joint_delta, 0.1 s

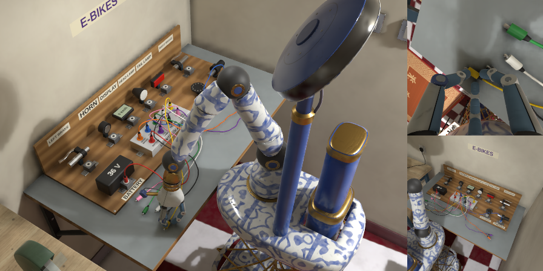R joints -26 19 22 131 14 22 117, 289 305 24, -3 27 -96, 11 -96 -27, 21, tips 0 -18 147, 16 9 147, -16 9 147. Torso joints 505. Base. Camera -315 997 1387, 38 -58 -72, -84 -54 -1

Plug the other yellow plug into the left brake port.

R495510497501498488501501t500499500i500500500m500501500 B500500500
